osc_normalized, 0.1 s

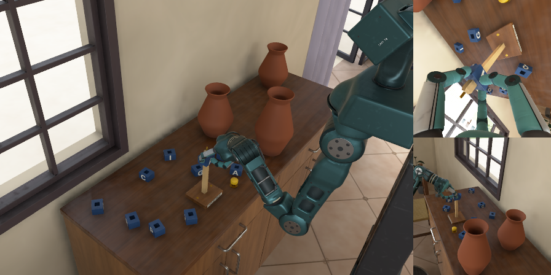R 485 -41 196, 58 -5 -81, -34 89 -30, 31, tips 0 -33 152, 3 2 143, -30 17 153. Base. Camera -46 841 1094, 42 -67 -61, -82 -57 5

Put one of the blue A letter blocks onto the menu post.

[0.001, 0.000, -0.133, 0.000, 0.000, 0.000, 0.78, 0.000, 0.000, 0.000, 0.000, 0.000, 0.000, 0.000, 0.000, 0.000, 0.000, 0.000, 0.000]
